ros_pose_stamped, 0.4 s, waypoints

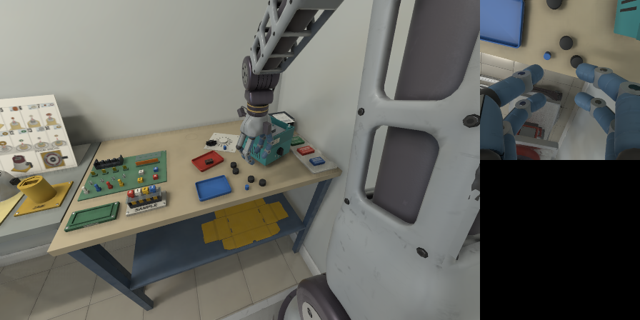R 745 -37 149, 0 0 -100, 30 -95 0, 34, tips 18 -25 147, 18 25 146, -18 25 146, -18 -25 146. Base. Head -19 39. Camera 320 162 503, 74 -26 -63, -33 -94 0
pose: {position: {x: 0.7452, y: -0.0368, z: 0.1493}, orientation: {x: -0.988, y: -0.151, z: -0.002, w: 0.000}}
gripper: {position: 0.0343}
thumb: {thumb_x: 0.0182, thumb_y: -0.0249, thumb_z: 0.1468}
index: {index_x: 0.0184, index_y: 0.0253, index_z: 0.1463}
middle: {middle_x: -0.0184, middle_y: 0.0251, middle_z: 0.1464}
ring: {ring_x: -0.0184, ring_y: -0.0249, ring_z: 0.1465}
base: {forward: 0.0000, left: 0.0000, turn_left: 0.000}
head: {pan: -0.334, tilt: 0.677}

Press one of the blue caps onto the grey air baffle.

pose: {position: {x: 0.7174, y: -0.0100, z: 0.0489}, orientation: {x: -1.000, y: 0.004, z: -0.001, w: 0.000}}
gripper: {position: 0.0340}
thumb: {thumb_x: 0.0182, thumb_y: -0.0242, thumb_z: 0.1460}
index: {index_x: 0.0184, index_y: 0.0246, index_z: 0.1462}
middle: {middle_x: -0.0184, middle_y: 0.0255, middle_z: 0.1464}
ring: {ring_x: -0.0184, ring_y: -0.0244, ring_z: 0.1463}
base: {forward: -0.0001, left: 0.0000, turn_left: 0.000}
